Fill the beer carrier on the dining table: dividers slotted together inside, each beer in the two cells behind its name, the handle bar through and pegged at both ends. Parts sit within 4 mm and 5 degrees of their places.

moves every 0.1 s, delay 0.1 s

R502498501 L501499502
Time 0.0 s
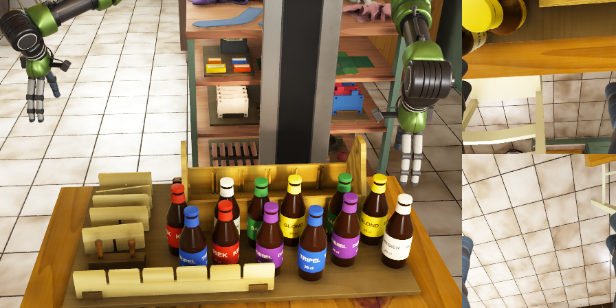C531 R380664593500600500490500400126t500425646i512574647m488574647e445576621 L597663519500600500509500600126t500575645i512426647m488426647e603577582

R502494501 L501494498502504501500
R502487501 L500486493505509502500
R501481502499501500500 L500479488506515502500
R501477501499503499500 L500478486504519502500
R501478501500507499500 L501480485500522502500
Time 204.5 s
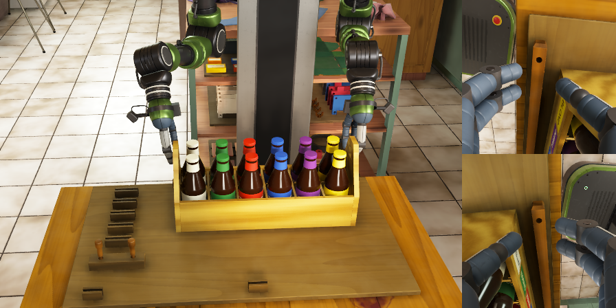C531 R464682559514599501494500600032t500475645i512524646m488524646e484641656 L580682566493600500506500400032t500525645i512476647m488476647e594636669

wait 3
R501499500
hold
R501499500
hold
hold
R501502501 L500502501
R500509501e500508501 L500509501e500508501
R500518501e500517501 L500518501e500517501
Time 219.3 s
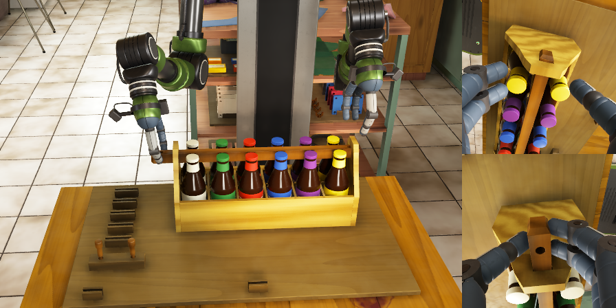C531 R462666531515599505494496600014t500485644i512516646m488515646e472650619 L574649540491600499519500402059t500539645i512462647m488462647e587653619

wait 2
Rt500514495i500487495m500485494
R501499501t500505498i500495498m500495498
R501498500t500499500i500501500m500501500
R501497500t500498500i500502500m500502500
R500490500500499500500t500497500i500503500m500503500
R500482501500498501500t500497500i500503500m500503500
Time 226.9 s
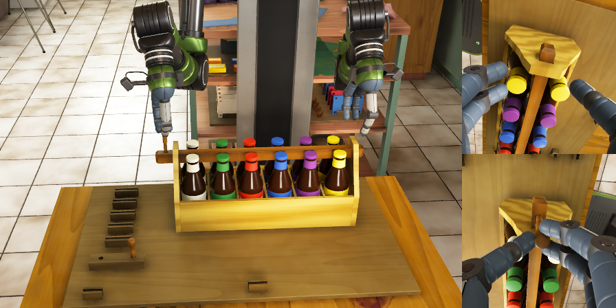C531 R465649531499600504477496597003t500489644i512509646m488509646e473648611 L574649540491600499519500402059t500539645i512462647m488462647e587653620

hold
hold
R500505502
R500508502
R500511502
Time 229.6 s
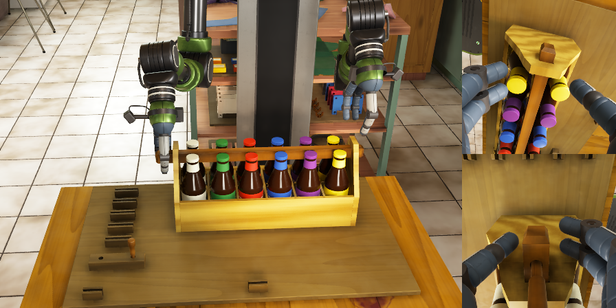C531 R463671532497600500485500599039t500471645i512527646m488527646e476652626 L574649540491600499519500402059t500539645i512462647m488462647e587653619

R500505500
R500510500499501500500
R500511500
R499509501
R499508501
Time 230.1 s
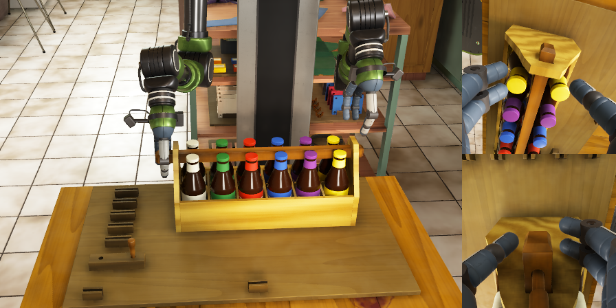C531 R463673531497600499486501599039t500471645i512527646m488527646e476652627 L574649540491600499519500402059t500539645i512462647m488462647e587653619

R499511501
R499513501
R499515502
R499516502
R500516502
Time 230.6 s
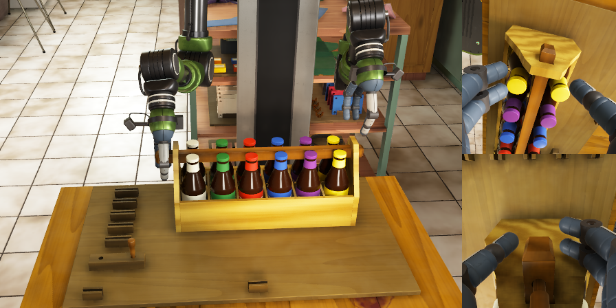C531 R463676531497600498486501599039t500471645i512527646m488527646e476652628 L574649540491600499519500402059t500539645i512462647m488462647e587653619

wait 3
R499509502
R499511503
hold
R500511503
hold
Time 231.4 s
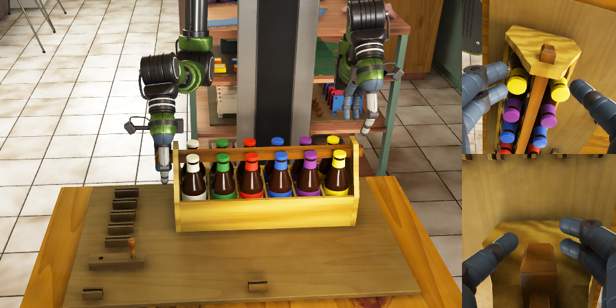C531 R463677531497600498486501599039t500471645i512527646m488527646e477653628 L574649540491600499519500402059t500539645i512462647m488462647e587653619

hold
R498503502
R495493501
R483480501
R472469504500500500500
R475467515500500498500
R486475525501500497500
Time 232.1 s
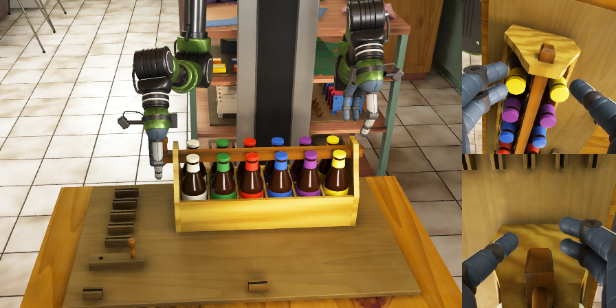C531 R458672531497600499486500599039t500471645i512527646m488527646e475652626 L574649539491600499519500402059t500539645i512462647m488462647e587653619

R500485522
R508493513
R510498505
R509500501
R507500500
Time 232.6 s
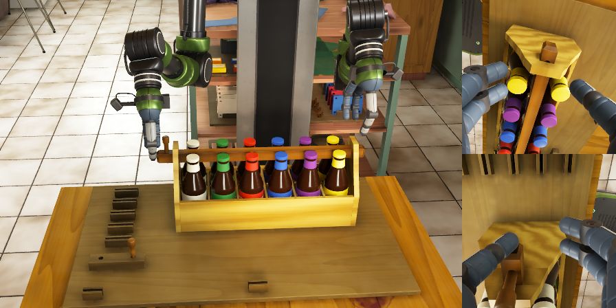C531 R457666538499600500486500599039t500471645i512527646m488527646e475653628 L574649540491600499519500402059t500539645i512462647m488462647e587653619

R505500501t500501501
hold
R502499501
hold
hold
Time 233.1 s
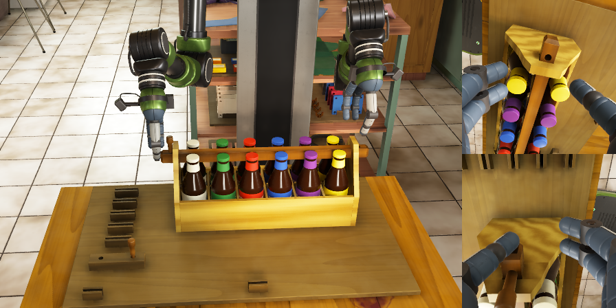C531 R459666538500600500486500599038t500472646i512527646m488527646e475653628 L574649540491600499519500402059t500539645i512462647m488462647e587653619

R501500501
hold
Rt500499500
hold
R501500502
hold
Rt500499499
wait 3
R496498500t500504500i500495500m500496500 L510500502499498502500
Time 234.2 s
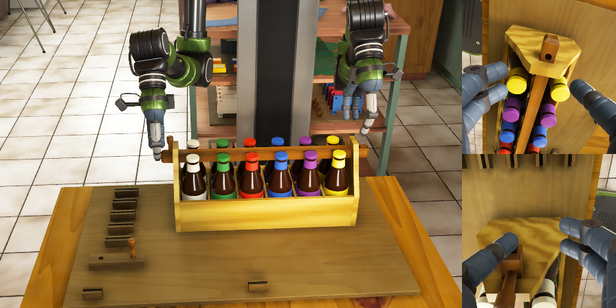C531 R459666538500600500487500599039t500471645i512527646m488527646e475653628 L574649539491600499519500402059t500539645i512462647m488462647e587653619

R492495500 L521501503498496505500
R492488500i500495500m500496500 L537503504498493508500
R496481500t500499500i500499500m500501500 L550503504497491511500
R498477496500498500500t500504499i500497499m500497499 L560504505496489513500
R498479489500497500500t500502500i500499500m500498500 L564504506495488515500
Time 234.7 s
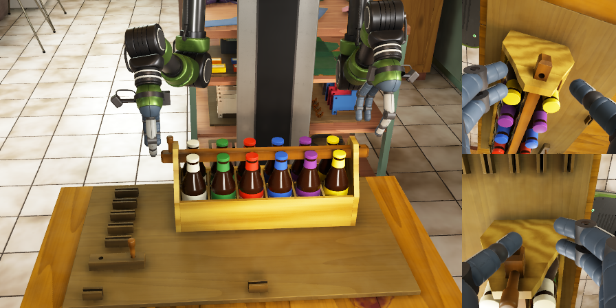C531 R456663538500600500486500599031t500475645i512523646m488524646e474652626 L585650540483598496526500404059t500539645i512462647m488462647e590653623

R497491476500496500500t500503500i500497500m500497500 L563505506494488514500
R495506463500496500500t500508498i500492498m500493499 L559505506494488513500
R494519453500495500500t500501500i500499500m500499500 L547504505495490510500
R493526448499495500500t500498501i500503501m500501501 L534502503496493507500
R493530446499495500500 L519501502
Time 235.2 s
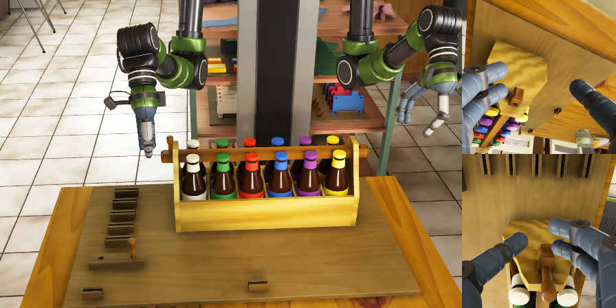C531 R455661526500600500481499598020t500481644i512517645m488519646e471649615 L610652542465592483543500410059t500539645i512462647m488462647e593654628

R492531445499495500500
R492531445499495500500i500501500
R492531446499495500500
R493530448499496500500
R494527452499496500500
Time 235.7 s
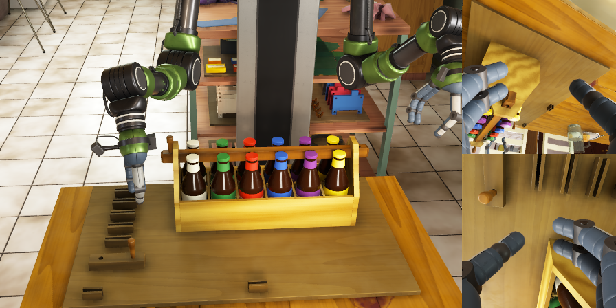C531 R452675501500600501473499596027t500477645i512521647m488521647e468641599 L615652542462591480545500411059t500539645i512462647m488462647e593654628

R495521461
R496515473498497500500
R498508485
hold
hold
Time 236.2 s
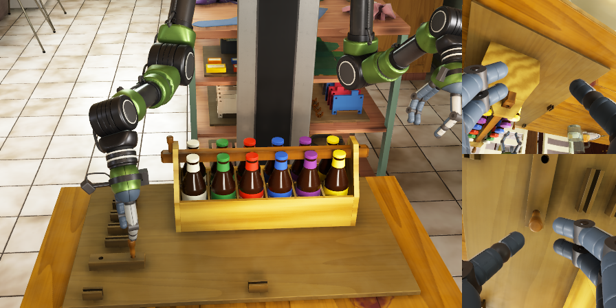C531 R450684485500600500468500595027t500477645i512522647m488521647e465632586 L615653542463591481545500411059t500539645i512462647m488462647e593654628

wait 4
R499499501
hold
hold
hold
R500507499t500504500i500496500m500495500
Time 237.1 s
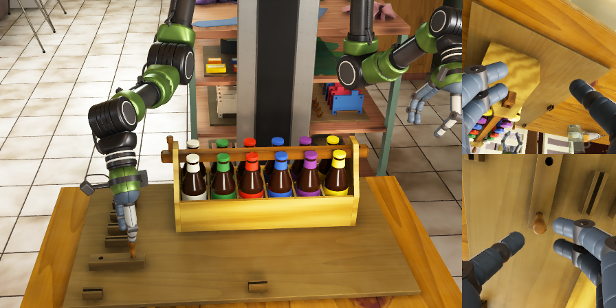C531 R449684485500600499468501595027t500477645i512522647m488521647e465632586 L615652542463591481545500411059t500539645i512462647m488462647e593654628

R501515498i500495500
R501519499t500504500i500495500m500495500
R501516500t500504500i500495500m500494500
R501510501t500504500i500495500m500495500
Rt500504500i500495500m500494500
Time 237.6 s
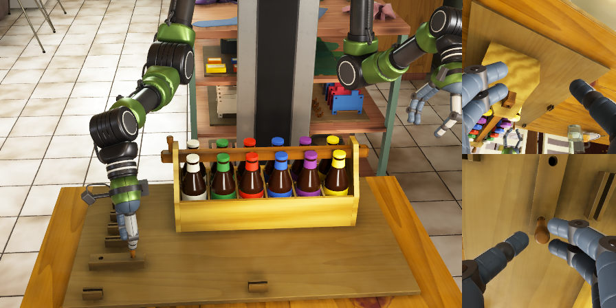C531 R449689484500600500468500595017t500482645i512516647m488515647e465632585 L615652542463591481545500411059t500539645i512462647m488462647e593654628

Rt500504500i500495500m500494500
Rt500504500i500495500m500494500
Rt500499500i500495500m500494500
Rt500502499i500498499m500497499
Rt500509496i500494497m500494496
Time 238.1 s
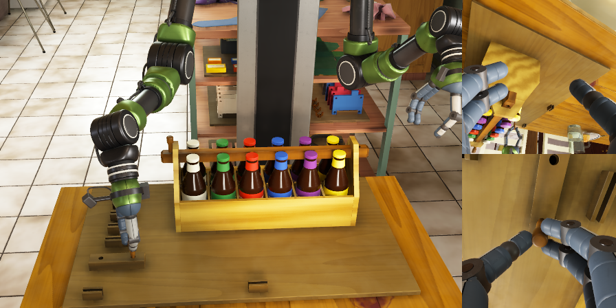C531 R450691484500600499468501595007t500485646i512510647m488509648e465632585 L615652542463591481545500411059t500539645i512462647m488462647e593654628

R500498501t500516493i500491496m500491495
R500490501t500517492i500489495m500489494
R500480501t500515494
R502469501500499500500t500513494m500488495
R507461503501497500500
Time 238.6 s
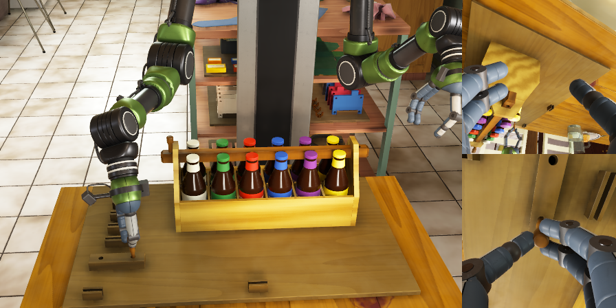C531 R450688484500600499468501595003t500488644i512509646m488507646e465632585 L615652542463591481545500411059t500539645i512462647m488462647e593654628

R520458509501494501500
R534460515501491501500
R546467521501490500500
R554473524501491500500
R557478525501491500500
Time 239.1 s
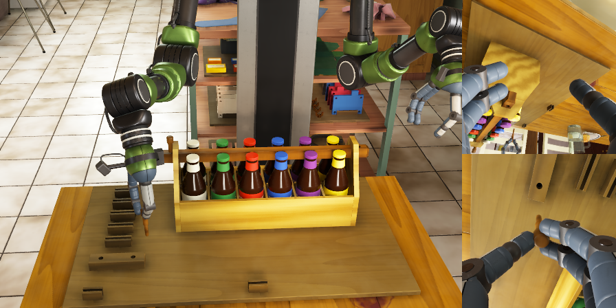C531 R460672488499600500460500591003t500489644i512509646m488507646e469634587 L615652542463591481545500411059t500539645i512462647m488462647e593654628

R558480525501491500500
R558481525501491500500
R558481526502491500500
R559481525501491500500
R559481525501491500500
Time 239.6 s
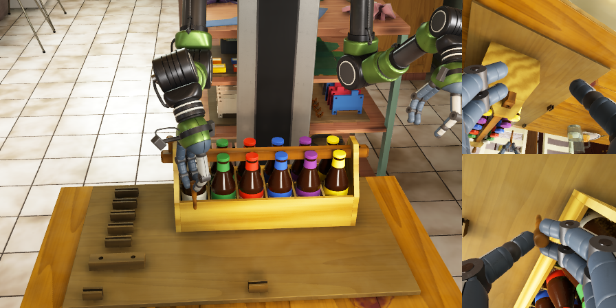C531 R485663499499600501447498585003t500489644i512509646m488507646e478639593 L615653542463591481545500411059t500539645i512462647m488462647e593654628

R559481525501491500500
R558480526501491500500
R558480526501491500500
R558480526501491500500i500488495
R558480525501491500500
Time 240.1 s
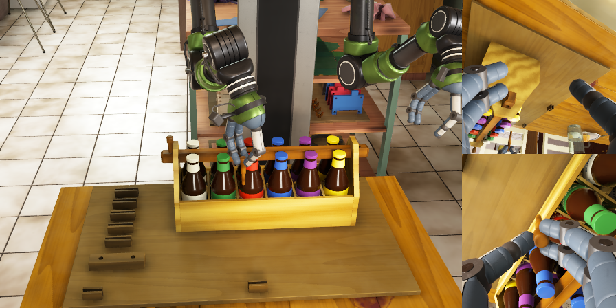C531 R511654510498600502436497577003t500489644i512509646m488507646e488640596 L615653542463591481545500411059t500539645i512462647m488462647e593654628

R558480525501491500500
R558480525501491500500
R558480525501491500500
R557481525501491500500
R557481526501491500500
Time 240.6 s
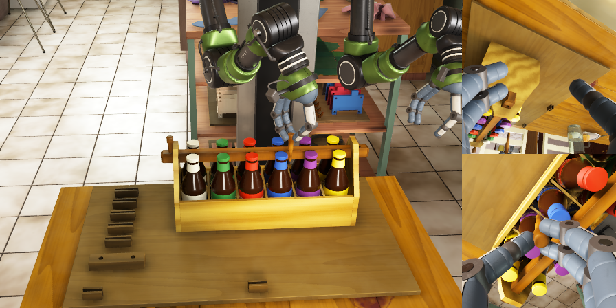C531 R537646520496600503426496567003t500489644i512509646m488507646e499638596 L615653542463591481545500411059t500539645i512462647m488462647e593654628

R558481526501491500500
R558480526500491501500
R557482525500491501500
R554487524500491500500
R545502520501491500500
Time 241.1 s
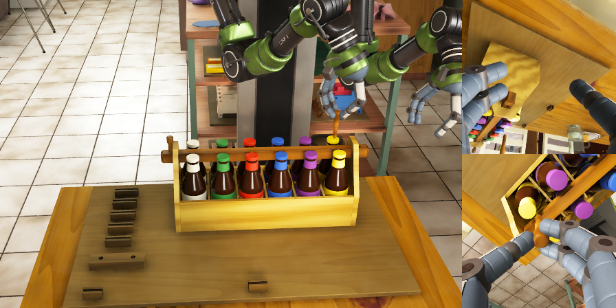C531 R563638531494600503418494556003t500489644i512509646m488507646e513633596 L615653542463591481545500411059t500539645i512462647m488462647e593654628

R534515516501491500500
R519524510501492500500
R509524506500494500500
R502516503
hold
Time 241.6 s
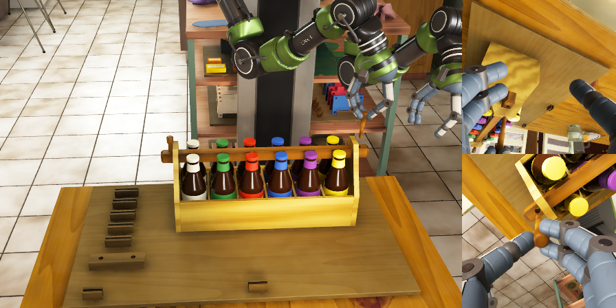C531 R577643537493600503411492546003t500489644i512509646m488507646e518633599 L615653542463591481545500411059t500539645i512462647m488462647e593654628

R499501501
hold
Rt500512495i500487494
hold
hold
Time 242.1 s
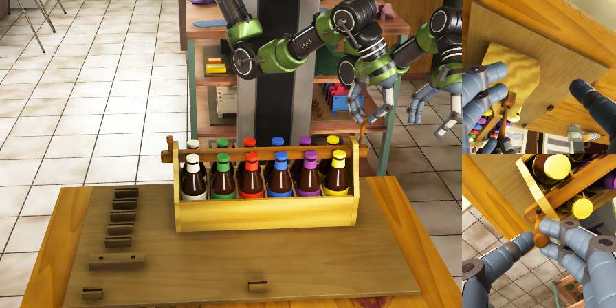C531 R578645537493600503411493545003t500489644i512509646m488507646e518633600 L615653542462591481545500411059t500539645i512462647m488462647e593654628

hold
R498499501
hold
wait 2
R497501502498500498500
R495503502497500496500
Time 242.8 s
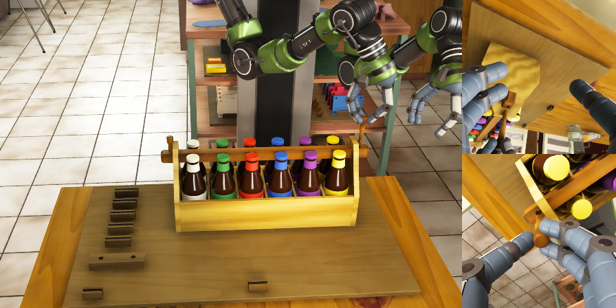C531 R577645537493600503411493545003t500488644i512509646m488507646e518633600 L615653542463591481545500411059t500539645i512462647m488462647e593654628

R495504502497500496500
R496504502
R498503502
R499504501
R500506501
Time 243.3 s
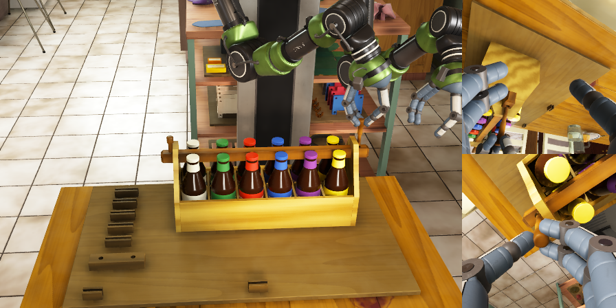C531 R576647537497600500411498545003t500488644i512509646m488507646e515636602 L615653542463591481545500411059t500539645i512462647m488462647e593654628

R499507501
R499505501
hold
R499503501
hold
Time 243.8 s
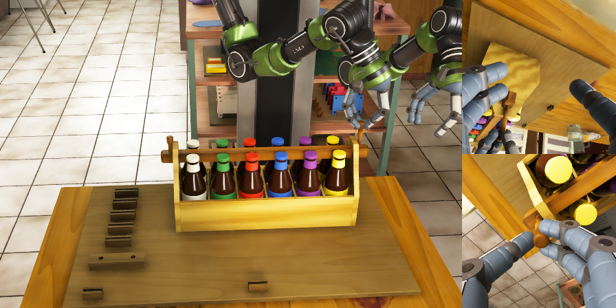C531 R576649537497600500411498545003t500488644i512509646m488507646e515637602 L615652542463591481545500411059t500539645i512462647m488462647e593654628

hold
R499505502
R498508503
R498511503
R498512502
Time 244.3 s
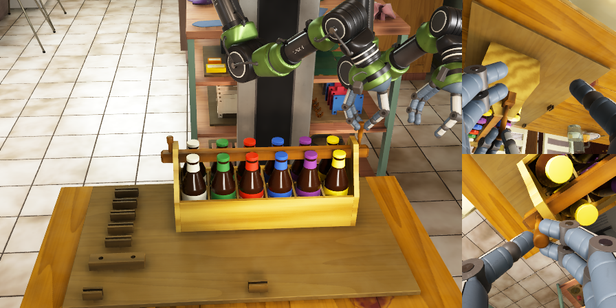C531 R576649537498600500411498545002t500489644i512509646m488507646e514637603 L615653542463591481545500411059t500539645i512462647m488462647e593654628

hold
R498510501
hold
hold
hold
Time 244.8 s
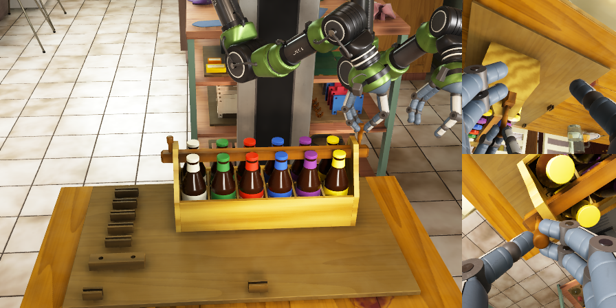C531 R576651537498600499411498545002t500489644i512509646m488507646e514637603 L615653542463591481545500411059t500539645i512462647m488462647e593654628

R498505502t500509497i500491496m500492496 L499499501501500499500t500496500i500504500m500504500
R499503502t500503499i500497499m500497499 L499499501501501498500t500493500i500507500m500507500
R499502501t500499500i500501500m500501500 L499499500501502497500t500496500i500503500m500503500
Rt500498500i500502500m500502500 L499499500501502496500t500498500i500503500m500503500
R499501501t500497500i500503500m500503500 L495500500502503495500t500495500i500505500m500505500
R499498501t500496500i500504500m500504500 L491502500503503493500
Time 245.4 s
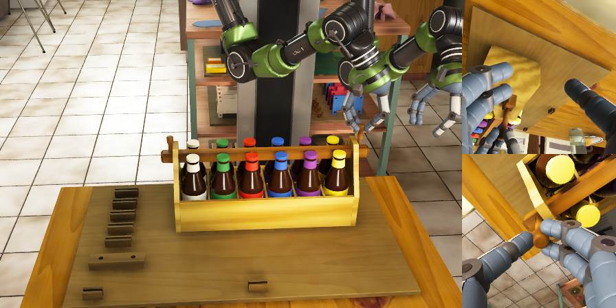C531 R577651537497600500411498545006t500487644i512510646m488508646e514637603 L615653542465592482544500410050t500534645i512467647m488467647e594654627

R499489501t500490501i500511501m500514501 L485506499504504491500t500495500i500505500m500505500
R498480501t500493501i500513501m500516501 L480510498504504490500i500503499m500503499
R493471500i500508501m500510501 L476512498504505489500t500500501i500501500m500501500
R485469499i500502500m500503500 L473513498504505489500t500500501m500501500
R471476497500500499500m500499500 L472513498504505488500t500499500
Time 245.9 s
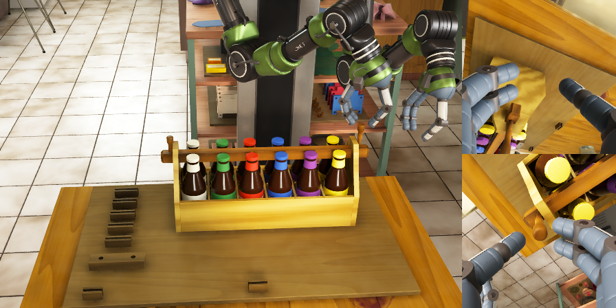C531 R576645537497600500411498545027t500478645i512522647m488523647e515636601 L609656541477597490538499408038t500528645i512473646m488473646e592654628

R456486495 L472514497504505489500t500499500
R444494493500501499500 L472514497504505489500
R437498492 L472514497504506488500
R435498491500501499500 L473513497503507488500
R435499491 L476512498503507488500
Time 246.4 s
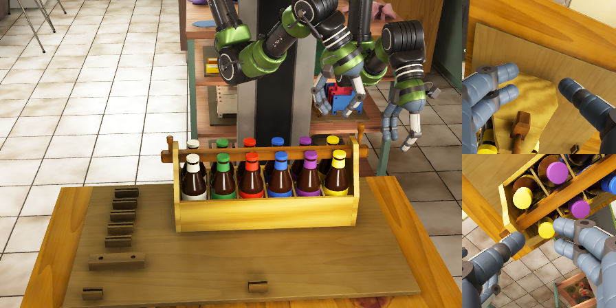C531 R557639534499600500411499546027t500478645i512522646m488522647e507638599 L598662540494600497531499405038t500528646i512472647m488473647e590654630

R437499491 L481509499503508490500
R442499492 L484507499503508491500
R453499494500501500500 L482507499502507493500
R466499496 L477508499501505495500
R481500499 L477508500500504496500
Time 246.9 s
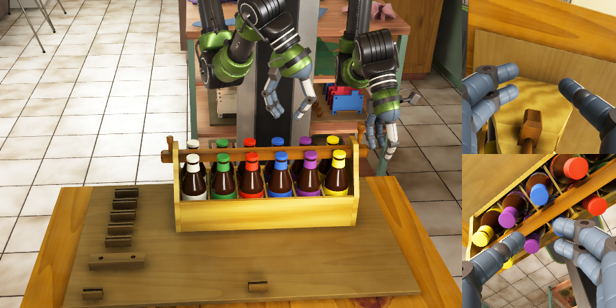C531 R531639530500600499411500546027t500478645i512522646m488522647e495641599 L589667539509600502519500402038t500528646i512472647m488473647e589654630

R492499500 L480506500500504497500
L488504501501503498500
R500499501
hold
hold
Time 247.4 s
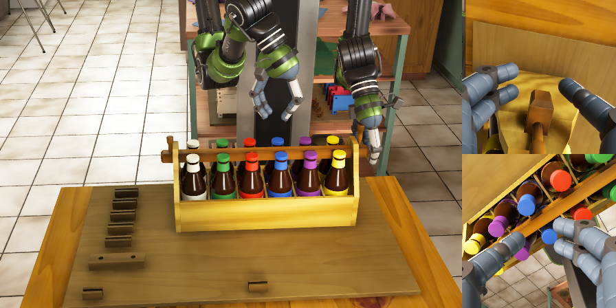C531 R526639530500600500412500547027t500478645i512522646m488522647e493641599 L582670538514599502514500401038t500528646i512472647m488473647e588654630

hold
hold
L499499501
R501500501
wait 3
L500504500
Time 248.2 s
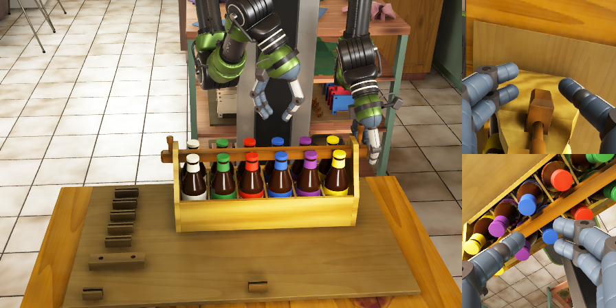C531 R527639530500600500412500547027t500478645i512522646m488522647e493641599 L582670538514599502514500401038t500528646i512472647m488473647e588654630

L500508500
L500510501
L501509501
L501508502
L501510503
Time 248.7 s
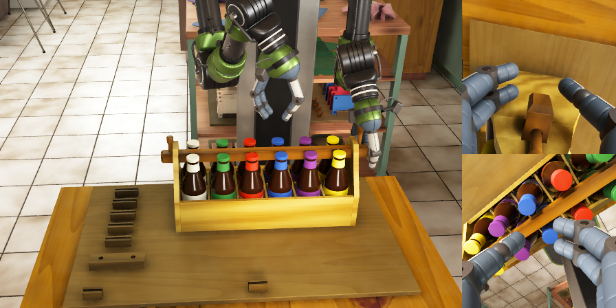C531 R527639530500600500412500547027t500478645i512522646m488522647e493641599 L582672538513599502514500401038t500528646i512472647m488473647e589654631

L501512503
L502515503
L502516502
L501516502
R500499501 L500514502
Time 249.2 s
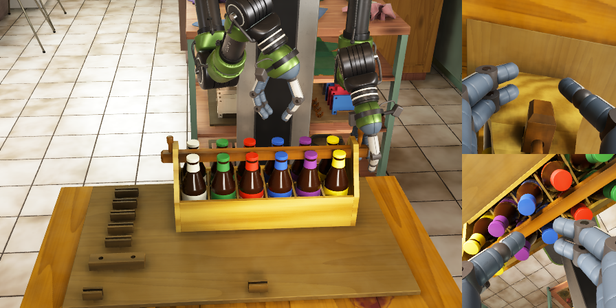C531 R527639530500600500412500547027t500478645i512522646m488522647e493641599 L582675538512599501515499401038t500528646i512472647m488473647e589654632

hold
hold
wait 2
L501508502
L501510502
L500512502
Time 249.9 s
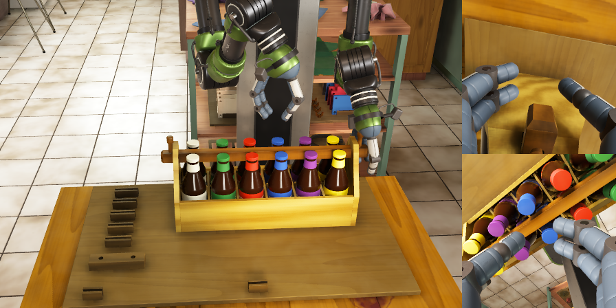C531 R527639530500600500412500547027t500478645i512522646m488522647e493641599 L582676538512599501514499401038t500528646i512472647m488473647e589654633

L500512503
hold
hold
hold
L502501503
L505493503
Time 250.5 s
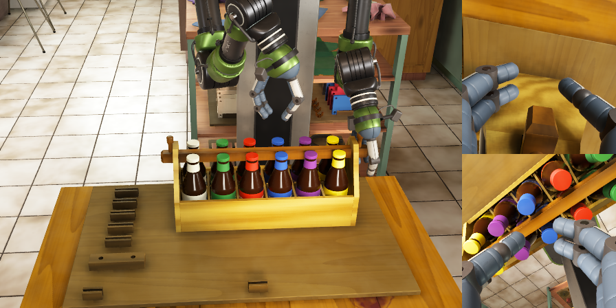C531 R527639530500600500412500547027t500478645i512522646m488522647e493641599 L582677538512599501515500401038t500528646i512472647m488473647e589654633

L513486503
L519480502
L516477503499499500500
L509477502499498501500
L505476501499495502500
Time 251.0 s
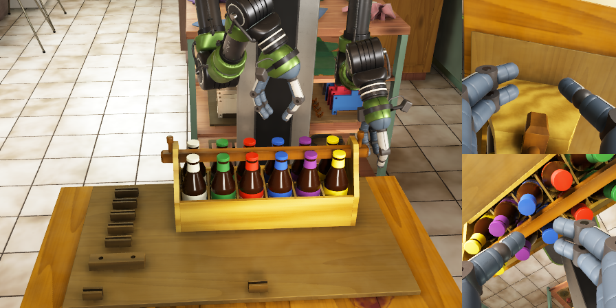C531 R527639530500600500412500547027t500478645i512522646m488522647e493641599 L588670539513599502515500401038t500528646i512472647m488473647e589654632

L508475499499493503500
L519477497499490505500
L532482495499488506500
L540489494498488506500
L542495493498489506500
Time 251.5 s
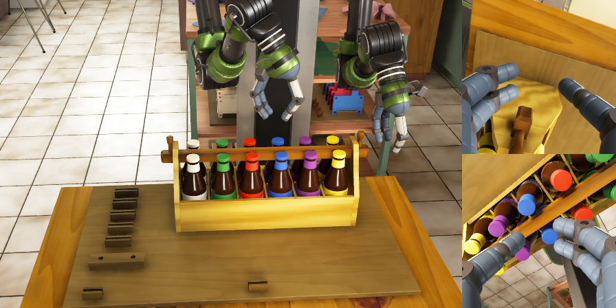C531 R527639530500600500412500547027t500478645i512522646m488522647e493641599 L596661537506600502528500404038t500528646i512472647m488473647e589654626

L535499495498492505500
L525500496499495503500
L513500498499497501500
L505500500
hold
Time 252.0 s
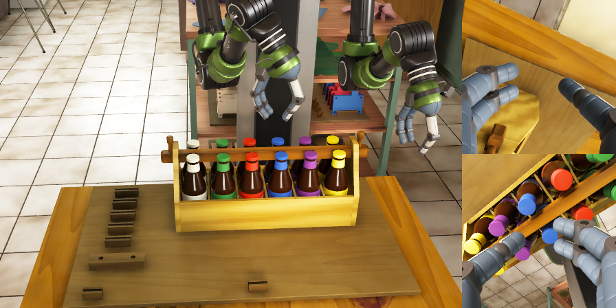C531 R527639530500600500412500547027t500478645i512522646m488522647e493641599 L608661535500600500537500407038t500528646i512472647m488473647e591653622

hold
hold
hold
hold
hold
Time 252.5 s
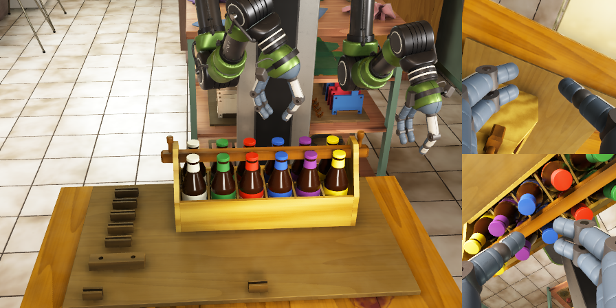C531 R527639530500600500412500547027t500478645i512522646m488522647e493641599 L608661535500600500538500407038t500528646i512472647m488473647e591653623

hold
hold
L499500501
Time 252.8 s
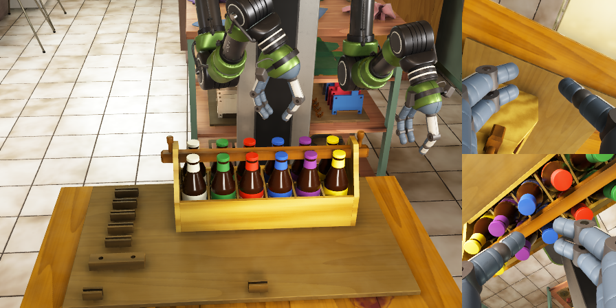C531 R527639530500600500412500547027t500478645i512522646m488522647e493641599 L608661535500600500538500407038t500528646i512472647m488473647e591653623

hold
hold
L499499501
done
